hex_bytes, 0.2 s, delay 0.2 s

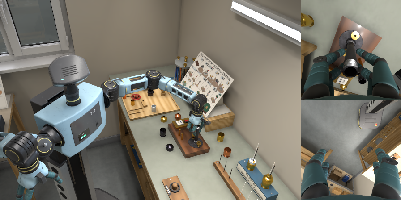R -363 751 494, 0 100 0, 51 0 86, 112, tips 19 -66 131, 19 66 131, -19 66 131, -19 -66 131. L 268 1049 1109, 0 100 0, -71 0 -70, 24, tips 19 20 131, 19 -21 131, -19 -14 129, -19 13 129. Base. Camera 1175, 0 59 80, 100 0 0

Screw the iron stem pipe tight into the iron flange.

80080080080080080000080080080080080080080080080080080080081A85F7FF7FE7FF29BC6D8008008008008008008007EE80080080C807800800800
